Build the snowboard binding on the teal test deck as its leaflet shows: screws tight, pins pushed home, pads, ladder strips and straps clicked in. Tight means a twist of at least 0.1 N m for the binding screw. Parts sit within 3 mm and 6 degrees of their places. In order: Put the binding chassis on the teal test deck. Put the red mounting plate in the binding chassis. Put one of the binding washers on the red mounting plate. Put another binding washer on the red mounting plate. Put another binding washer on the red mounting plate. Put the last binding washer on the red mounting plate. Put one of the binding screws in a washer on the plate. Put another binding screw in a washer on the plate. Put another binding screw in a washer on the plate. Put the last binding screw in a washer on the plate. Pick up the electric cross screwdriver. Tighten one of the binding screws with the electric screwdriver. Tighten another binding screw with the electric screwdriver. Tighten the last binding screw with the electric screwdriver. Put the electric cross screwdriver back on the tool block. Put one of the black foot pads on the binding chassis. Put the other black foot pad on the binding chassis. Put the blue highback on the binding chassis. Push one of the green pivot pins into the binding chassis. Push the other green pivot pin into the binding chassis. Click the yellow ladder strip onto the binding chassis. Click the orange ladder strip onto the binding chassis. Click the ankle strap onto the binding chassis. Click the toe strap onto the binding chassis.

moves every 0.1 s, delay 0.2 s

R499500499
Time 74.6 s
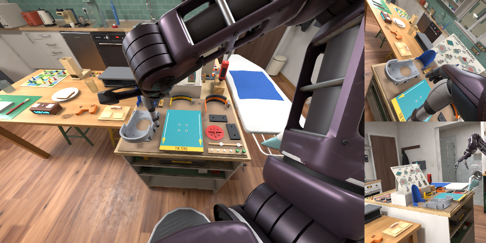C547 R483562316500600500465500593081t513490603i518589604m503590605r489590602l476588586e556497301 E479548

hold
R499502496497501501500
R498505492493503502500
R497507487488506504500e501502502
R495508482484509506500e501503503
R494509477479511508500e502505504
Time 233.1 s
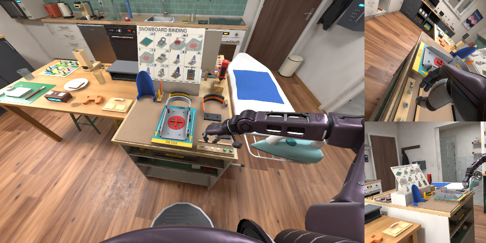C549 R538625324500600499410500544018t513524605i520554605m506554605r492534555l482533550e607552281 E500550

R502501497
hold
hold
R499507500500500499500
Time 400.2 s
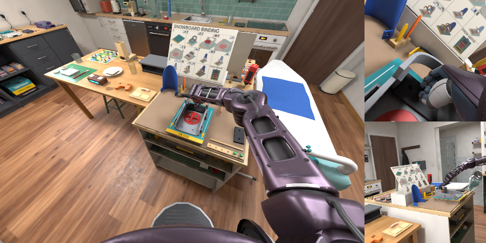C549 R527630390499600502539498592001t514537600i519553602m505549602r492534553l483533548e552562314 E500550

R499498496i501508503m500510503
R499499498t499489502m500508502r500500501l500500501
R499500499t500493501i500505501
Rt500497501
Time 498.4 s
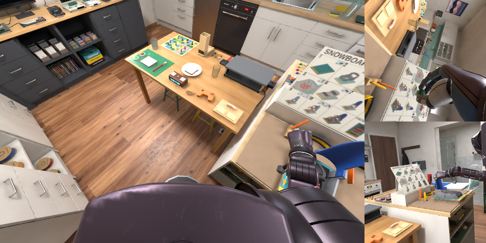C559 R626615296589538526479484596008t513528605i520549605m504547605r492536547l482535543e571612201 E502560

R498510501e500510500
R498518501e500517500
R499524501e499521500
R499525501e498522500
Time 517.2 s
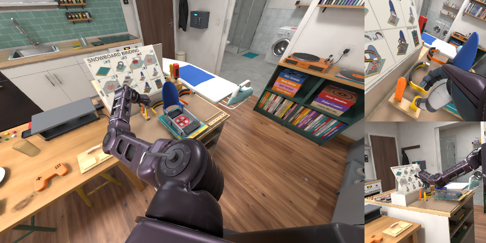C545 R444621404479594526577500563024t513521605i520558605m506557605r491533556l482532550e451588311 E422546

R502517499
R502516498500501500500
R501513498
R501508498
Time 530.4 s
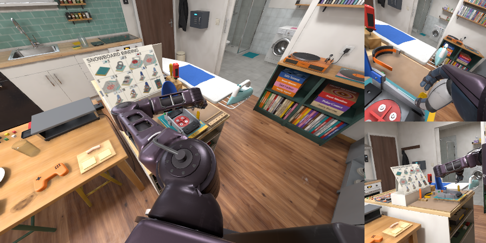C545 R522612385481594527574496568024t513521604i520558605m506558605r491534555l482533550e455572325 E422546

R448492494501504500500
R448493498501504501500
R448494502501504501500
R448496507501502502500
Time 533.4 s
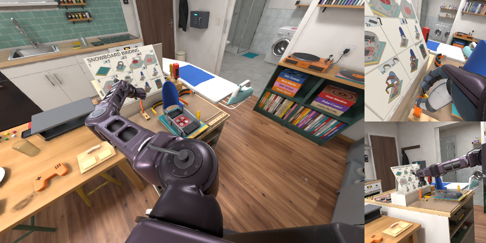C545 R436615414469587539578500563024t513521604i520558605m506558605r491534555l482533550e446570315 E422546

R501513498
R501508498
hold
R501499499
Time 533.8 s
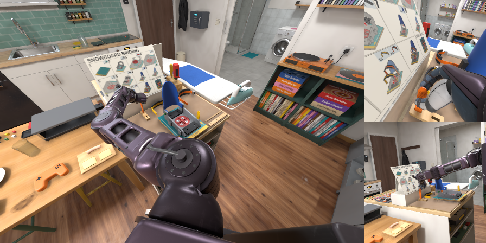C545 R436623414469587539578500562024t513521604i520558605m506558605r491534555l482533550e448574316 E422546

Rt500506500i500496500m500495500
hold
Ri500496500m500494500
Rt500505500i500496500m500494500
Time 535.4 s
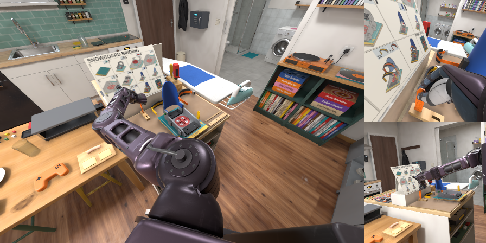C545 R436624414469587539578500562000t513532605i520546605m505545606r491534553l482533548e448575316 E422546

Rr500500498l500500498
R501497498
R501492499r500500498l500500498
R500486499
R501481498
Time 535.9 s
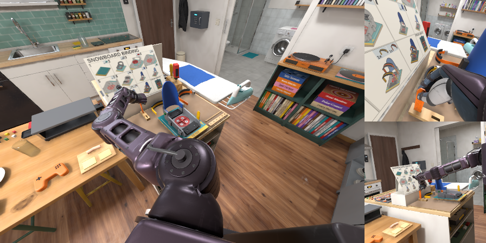C545 R436623414468587539578500562000t513532605i520545605m505544606r492534551l482533546e448574316 E422546

R502478497r500501498l500501499
R506477493499500500500
R512478487498501499500
R520477478496502499500e484474481
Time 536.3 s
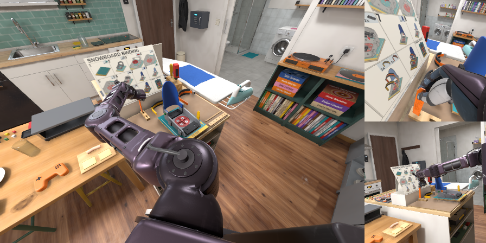C545 R436615413468587539578500562000t513532605i520546605m505544606r492534549l482534544e446570315 E422546

R526476472496502499500
R531475469495501498500r500501499l500501499
R535475471495501498500
R539478475496501499500
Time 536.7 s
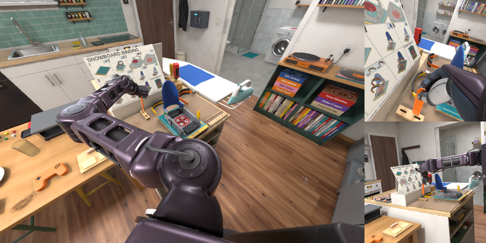C545 R445605404470589535579503561000t513532605i520546605m505544606r492535548l482534544e439559307 E422546

R542480478496501499500e499471494
R545482482497501499500e503469500
R547485487
R549490494499500500500
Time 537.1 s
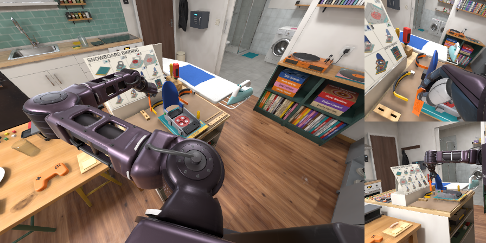C545 R462596394472591530580505560000t513532605i520546605m505544606r492536547l482535543e437547301 E422546

R551493500
R550497505501499501500
R549501510502498501500
R547504515503498501500
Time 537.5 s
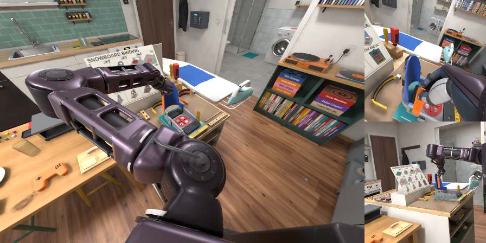C545 R482592392471591529580506560000t513532605i520546605m505544606r492536547l482535543e441537307 E422546

R545506519504498502500
R544509521505498502500
R541510522505498502500
R533510520505498502500
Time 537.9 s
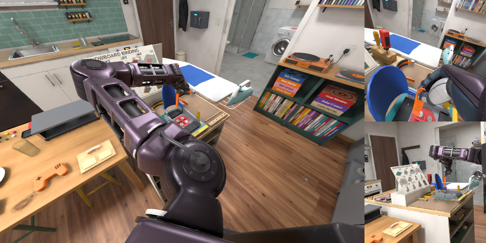C545 R502595399468589532578505562000t513532605i520546605m505544606r492536547l482535543e451538322 E422546

R524510515504499502500t500512496i499495498m500494498
R513513508502499501500
R504514502
R500509499
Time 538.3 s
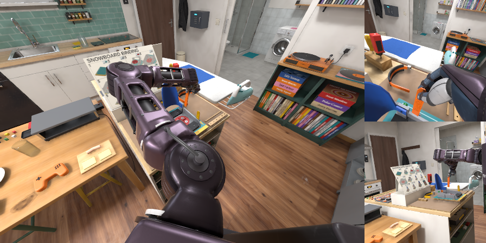C545 R515599407465586536576504565000t513532605i520546605m506544606r492536547l482535543e462544333 E422546

hold
hold
hold
hold
hold
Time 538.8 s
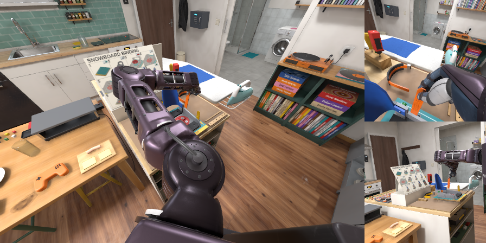C545 R515603408465586536576504565000t513532605i520545605m506544607r492536547l482535543e464547335 E422546

R499500499
R498500499
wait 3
R500503498500503497500
R500507498499506494500
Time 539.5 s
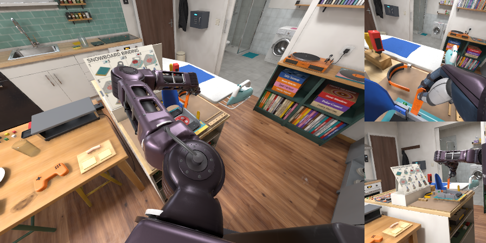C545 R515603408465586536576504565000t513532605i520545605m506544607r492536547l482535543e464547335 E422546

R498509498499507493500
R498508499499507494500m499493496
R499507499499504496500
R500506499
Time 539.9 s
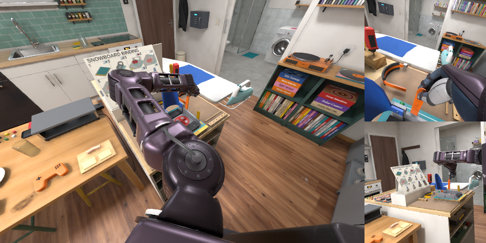C545 R515606408473589538580499560000t513532605i520545605m506544607r492536547l482535543e461549333 E422546

R499506499
R498506499500500500500
R497506499
R496506499
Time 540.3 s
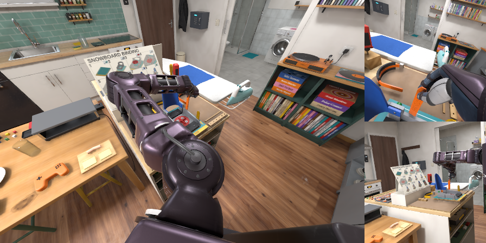C545 R515607408478590538582496556000t514533605i520546605m506544606r492536547l482535543e460550333 E422546

R497507499
R498508500
R498511501
R498510501
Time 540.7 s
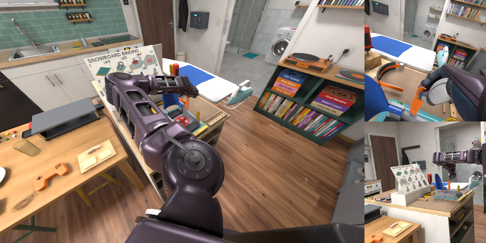C545 R515607408478589539583496556000t514533605i520546605m506544606r492536547l482535543e459550333 E422546

R499507499
R500506498
hold
R499506500
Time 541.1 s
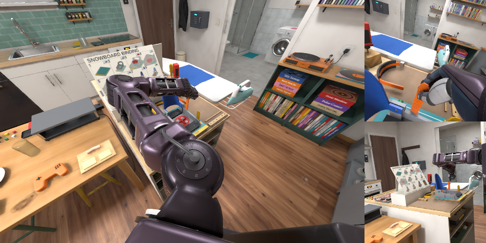C545 R514610408478590539583496556000t514533605i520546605m506544606r492536547l482535543e459552332 E422546

hold
hold
R498502501
R498499501
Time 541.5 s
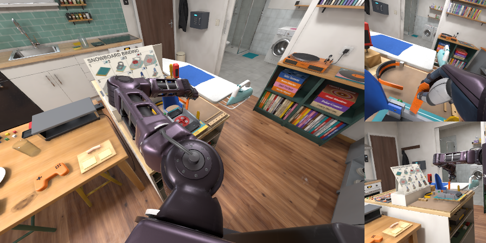C545 R515610408478590539583496556000t514533605i520546605m506544606r492536547l482535543e460553333 E422546

R498495501499500500500
R499491500
R500488499
R502487499
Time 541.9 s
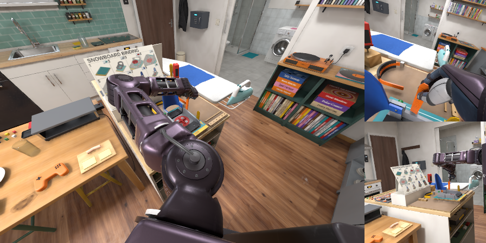C545 R514609408478590538582496556000t513532605i520546605m506544606r492536547l482535543e460551332 E422546

R502486500
R502488500e504489502
R501493500
hold
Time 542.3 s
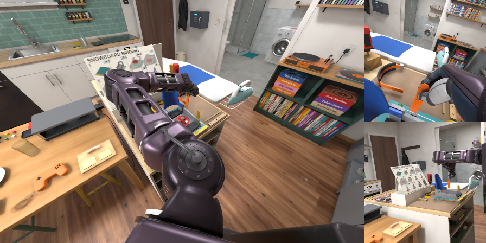C545 R515604408478590538583496556000t513532605i520546605m506544606r492536547l482535543e460547332 E422546

hold
R500499499499497500500
R501500499497494500500
R502500500497492500500
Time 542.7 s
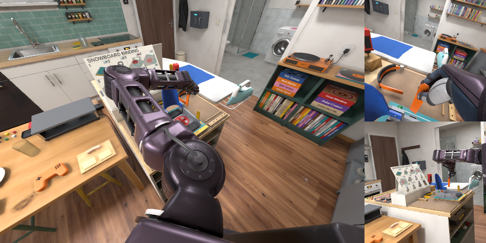C545 R515603408478590538582496556000t513532605i520546605m506544606r492536547l482535543e460545332 E422546

R502500500497492500500
R501500500497492500500
R501500500497493500500
hold
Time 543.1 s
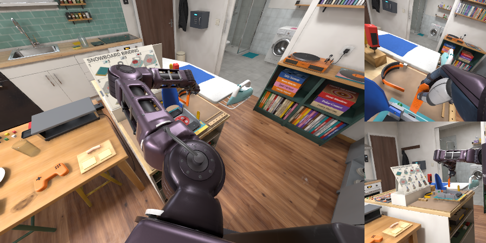C545 R515603409475591531576499565000t513532605i520546605m506544606r492536547l482535543e463545334 E422546

R500499498500498500500
R500499498
R500499498500500500500
R500500499
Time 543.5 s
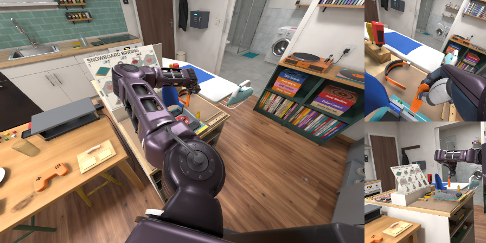C545 R515603409473592527572501570000t513532605i520546605m506544606r492536547l482535543e465545335 E422546

hold
hold
R500504499
R500509499
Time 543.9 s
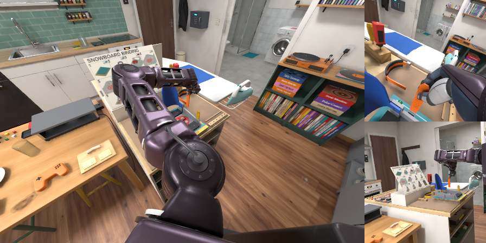C545 R515603409473592527572501570000t513532605i520546605m506544606r492536547l482535543e465545335 E422546

R499510499
R499509499
R499507498
R500505498
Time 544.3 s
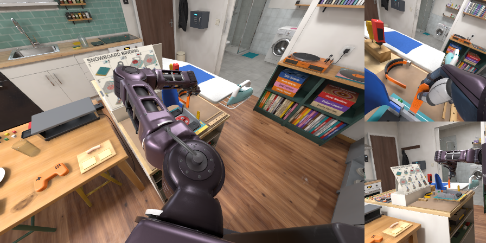C545 R515606409473592527572501570000t513532605i520546605m506544606r492536547l482535543e465547336 E422546

R499502498
R498500498
R498499498
R498500497
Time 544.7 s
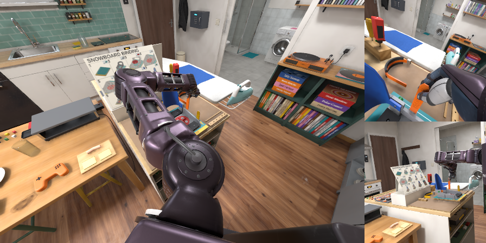C545 R515609409473592527572501570000t513532605i520546605m506544606r492536547l482535543e465549336 E422546

R499501498
R500502498
R500504499
R500505499
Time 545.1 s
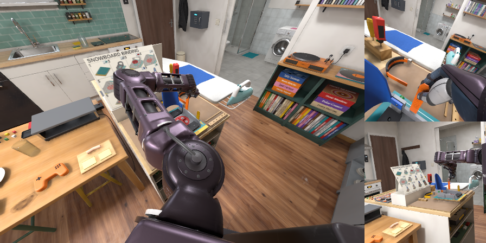C545 R514609408473592527572501570000t513532605i520546605m506544606r492536547l482535543e464549335 E422546

R500507499
R500509500
hold
hold
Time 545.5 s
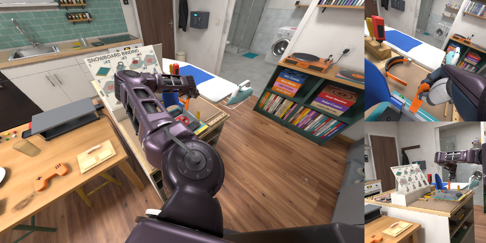C545 R515610409473592528572500570000t514533605i520546605m506544606r492536547l482535543e464550336 E422546

hold
hold
R498498499
R498494500
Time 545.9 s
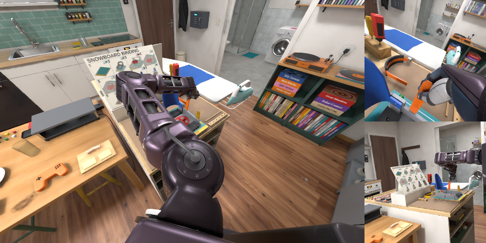C545 R515612408473592527572501570000t513533605i520545605m506544606r492536547l482535543e465551336 E422546

R499491500
R500489499
R501487499
R502487499
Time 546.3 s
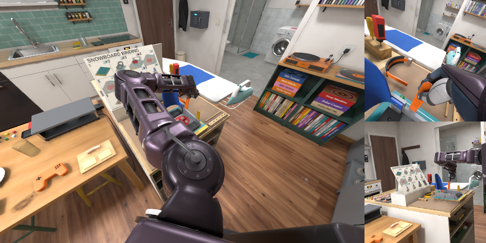C545 R515610408473592527572501570000t513533605i520546605m506544606r492536547l482535543e464549335 E422546

R502487500
R502488500
R501492500
hold
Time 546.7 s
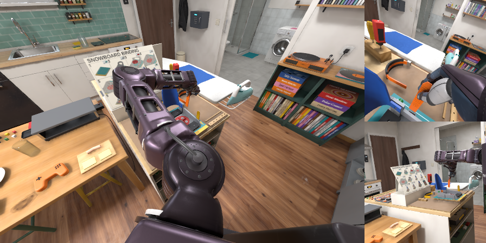C545 R515605409473592527572501570000t513533605i520546605m506544606r492536547l482535543e465547335 E422546

hold
hold
R499505499499500499500
R498510499498499499500
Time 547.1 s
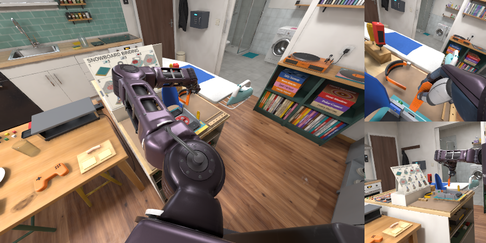C545 R515603409473592527572501570000t513533605i520546605m506544606r492536547l482535543e465546335 E422546

R498512499498499499500
R499512499498500498500
R499510499
R499507499
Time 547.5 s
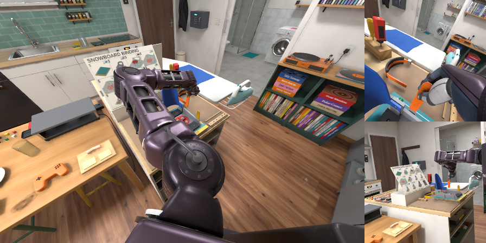C545 R515607409474593524571502570000t513533605i520546605m506544606r492536547l482535543e465548336 E422546

R499504498
R499502497
R498500497
hold
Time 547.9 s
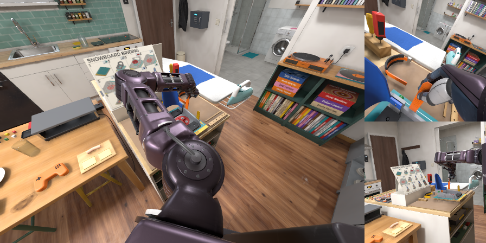C545 R514610409475594524571502570000t513533605i520546605m506544606r492536547l482535543e465550336 E422546

R499500498
R499502498
R500504499
R500505499
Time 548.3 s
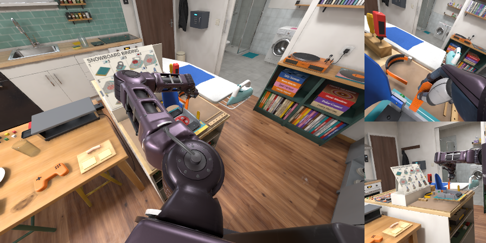C545 R514611409475594524571502570000t513533605i520546605m506544606r492536547l482535543e464550335 E422546

R500506499499500500500t500513496i499496499m498494498
R500508499
hold
hold
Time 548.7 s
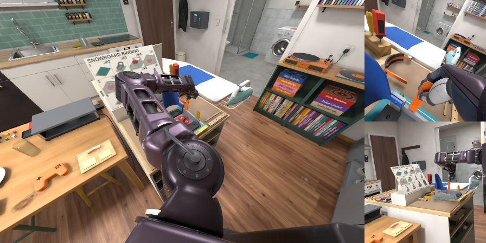C545 R514612409475594524572501570000t513533605i520546605m506545606r492536547l482535543e464551336 E422546

Rt499510496i498493497m500492496
R496506500
hold
R496502500
